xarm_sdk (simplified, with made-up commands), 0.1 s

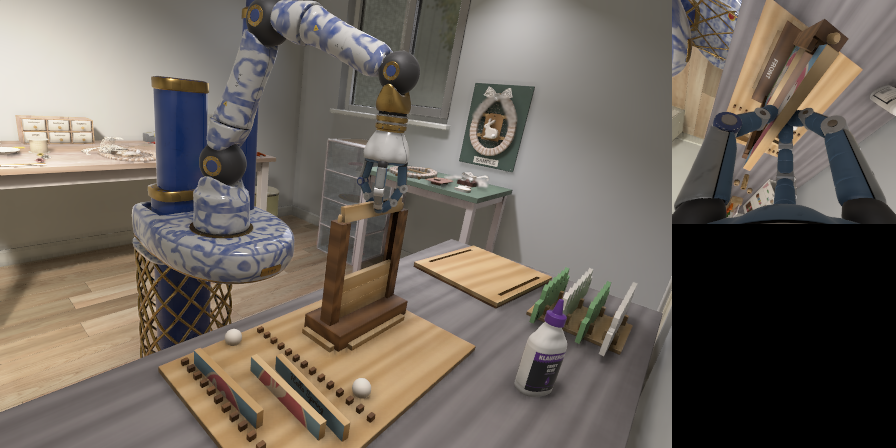R 466 110 1078, 0 -1 -100, 100 0 0, 9, tips 0 -16 146, 7 7 144, -8 7 143. Base. Camera 908 -501 1277, -64 71 -31, 71 69 11
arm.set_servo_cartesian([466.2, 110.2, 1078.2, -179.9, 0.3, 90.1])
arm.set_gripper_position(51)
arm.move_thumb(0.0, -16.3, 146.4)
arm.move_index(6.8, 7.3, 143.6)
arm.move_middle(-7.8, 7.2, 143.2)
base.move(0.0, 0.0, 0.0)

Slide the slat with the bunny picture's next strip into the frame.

arm.set_servo_cartesian([466.3, 110.3, 1056.2, -180.0, 0.3, 90.2])
arm.set_gripper_position(0)
arm.move_thumb(0.0, -7.1, 142.6)
arm.move_index(2.2, 1.3, 140.4)
arm.move_middle(-3.9, 2.3, 140.3)
base.move(0.1, -0.1, 0.0)
